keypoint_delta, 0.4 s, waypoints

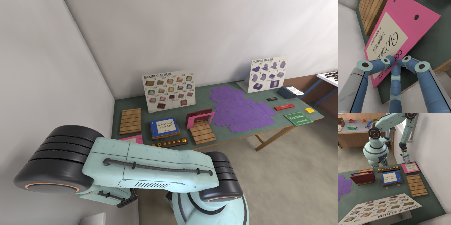R -247 703 243, -30 54 79, 19 84 -50, 2, tips 0 -9 146, 6 7 147, -7 7 146. Base. Head -43 50. Camera 731, 0 76 65, 100 0 0

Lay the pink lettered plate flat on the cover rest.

R500499500496485510504518490t500489500i511503499m489503500 E501500
